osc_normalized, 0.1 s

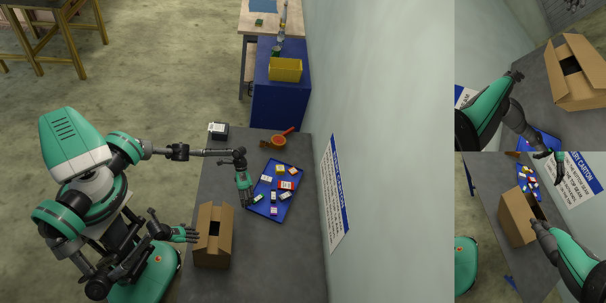R 391 -5 1112, -13 -14 -98, 60 78 -19, 29, tips 55 104 75, 27 143 97, 4 154 102, -18 145 98, -40 123 85. L 552 364 1098, 0 1 -100, -61 79 1, 96, tips 16 37 106, 21 -130 107, 4 -130 109, -13 -131 104, -30 -124 85. Base. Camera 819 -485 2457, -24 60 -76, 91 41 3

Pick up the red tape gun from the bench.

[0.000, 0.000, 0.000, 0.000, 0.000, 0.000, 0.38, 0.000, 0.000, 0.000, 0.000, 0.000, 0.000, 0.000, 0.000, 0.000, 0.000, 0.000, 0.000, 0.000, 0.000, 0.000, -0.002, 0.097, 0.018, -0.007, -0.003, 0.049, -1.00, 0.000, 0.000, 0.000, 0.000, 0.000, 0.000, 0.000, 0.000, 0.000, 0.000, 0.000, 0.000, 0.000, 0.000, 0.000, 0.000, 0.000, 0.000]
